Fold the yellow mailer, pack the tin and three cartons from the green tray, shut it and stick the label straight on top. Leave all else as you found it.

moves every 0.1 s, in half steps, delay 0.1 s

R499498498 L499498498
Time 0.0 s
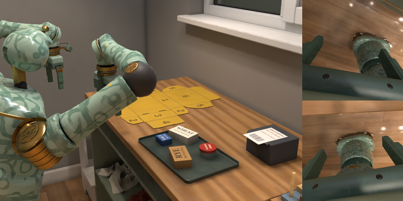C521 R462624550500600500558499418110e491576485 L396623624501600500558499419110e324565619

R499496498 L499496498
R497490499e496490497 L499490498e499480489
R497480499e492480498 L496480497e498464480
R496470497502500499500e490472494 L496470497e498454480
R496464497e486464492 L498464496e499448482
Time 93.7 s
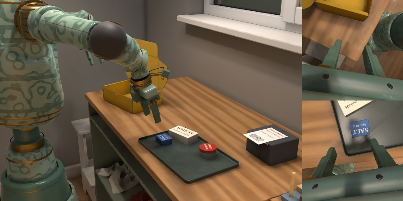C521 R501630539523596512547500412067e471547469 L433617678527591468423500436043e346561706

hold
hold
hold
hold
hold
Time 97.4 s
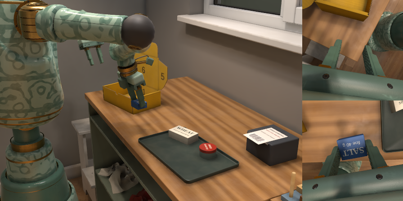C521 R483627577521597514557500418049e493546506 L433617678526591468423500436043e346561706

R497498616502492499500e519502615
R507502617502494499500
R510504618503496501500
R507504617503496501500
R500504612502494499500
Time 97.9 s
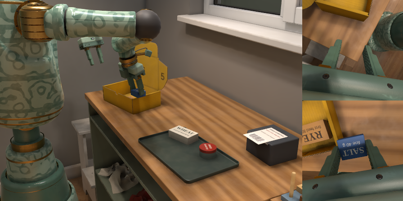C521 R484628609520597515561500421049e495548537 L433617679526591468423500436043e346561706

R479502600
R459504584
R449504573
R444502569
R443502570
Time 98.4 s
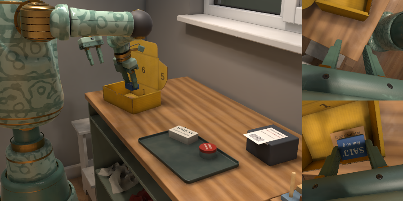C521 R473629633520597516563500422049e487551561 L433617678526591468423500436043e346561706

R443504570
R443504570
R447502565
R465500540
hold
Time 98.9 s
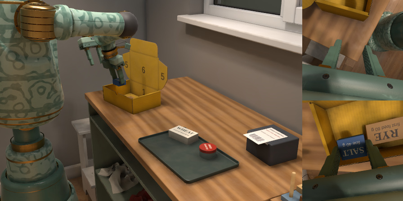C521 R459630650521597516563500422049e475554578 L433617679527591468423500436043e346561706

hold
hold
hold
hold
R500536500500500500490
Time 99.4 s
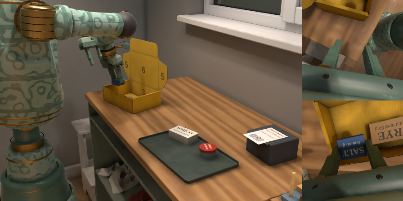C521 R459630650520596517563500422049e475554578 L433617679527591468423500436043e346561706

R502570499
R500580500
R500576500500500500500
R497558499e482532505
R499536498500500500510
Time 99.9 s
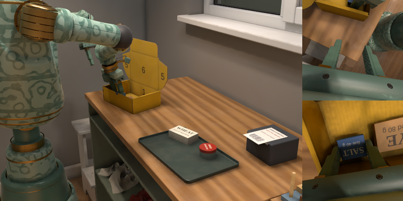C521 R459649650520597516563500422048e470567579 L433617679527591468423500436043e346561706

R500516500500500500508
hold
hold
R499492498
R499454498
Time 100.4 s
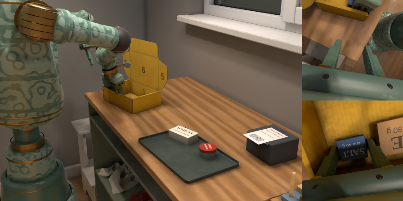C521 R459651650520597516563500422056e469568579 L433617679527591468423500436043e346561706

R501416497
R502400495
R507406483500500500503
R523436446
R540468410500500500503
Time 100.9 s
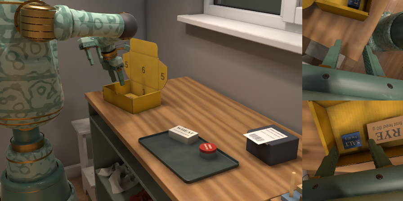C521 R461629645520596517563500422059e479553573 L433617679527591468423500436043e346561706

R549488394e563470406
R549494389498500501503
R547496390
R547496390498500501504
R551498388
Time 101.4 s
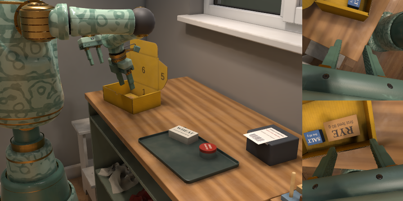C521 R474627616520597517563501422069e493548545 L433617679527591468423500436043e346561706

R550498386499500498503
R549496389
R547496390
R551498393
R555502392
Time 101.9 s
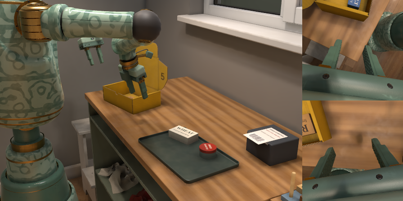C521 R488626586520596517563500423072e494546511 L433617678527591468423500436043e346561706

R562504396
R564504399
R565504403
R567506402e455490417
R568506404
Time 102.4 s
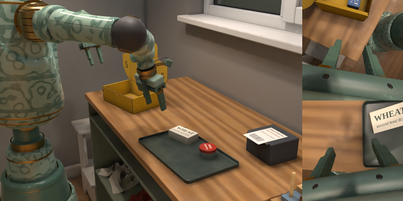C521 R506627558520597517563500422072e483545483 L433617678527591468423500436043e346561706

R568506404
R568506404
R568504404
R568504404
R565506403
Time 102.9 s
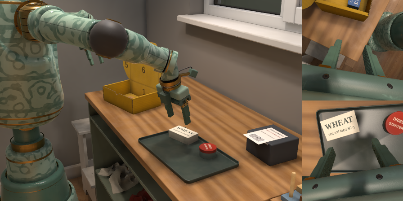C521 R524629531520597516563500422072e473546470 L433617678527591468423500436043e346561706

R567506402
R563504411
R538502445
hold
R500500500499500498500
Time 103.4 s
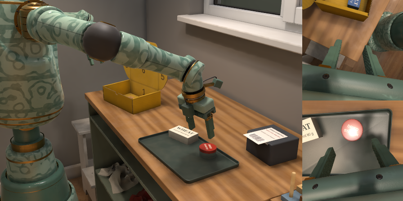C521 R537630513520597516563500422072e471546468 L433617678527591468423500436043e346561706

hold
hold
R513528511
R526556522e542510543
R525564521
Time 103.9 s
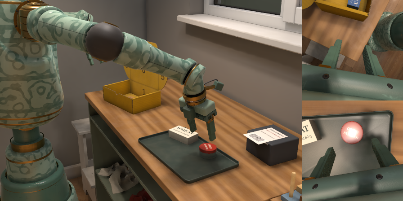C521 R539637516520597516563500422072e475548473 L433617678527591468423500436043e346561706

R518556513
R507554505
R502548504500500500492
R501528502
R500508500502500499492
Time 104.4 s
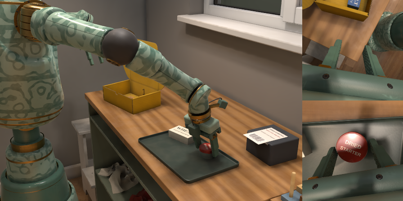C521 R542650518520597516563500422064e481553481 L433617678527591468423500436043e346561706

hold
R498498501500500500492
R500498500
R500492500
R500458500
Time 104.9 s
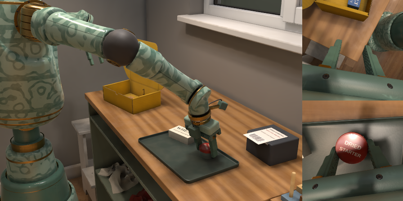C521 R542649518520597517563500422054e480553480 L433617679527591468423500436043e346561706

R496424502500500500492
R481416519
R464428542
R445456566
R431480583e505488504
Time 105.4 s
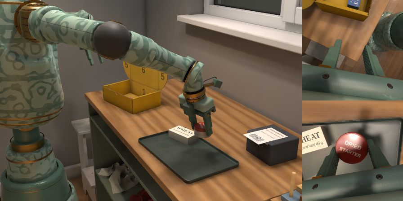C521 R535632526520597516563500422054e476546473 L433617678527591468423500436043e346561706

R425490591e512492514
R423490592e520492523
R422490591e524498532
R425490591e530500543
R424492590e535498552
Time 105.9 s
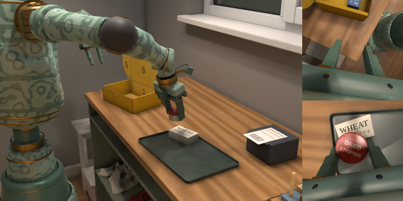C521 R514629552520597516563500422054e482545481 L433617678527591468423500436043e346561706

R422490591
R425488591
R425490593
R436494599
R450494605
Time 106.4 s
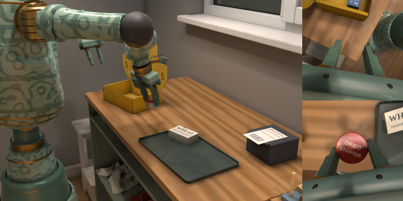C521 R495627578521596517563500422054e492545503 L433617678527591468423500436043e346561706

R474498612e524496619
R494502615500500500500
R504502616
R507504617
R507504617
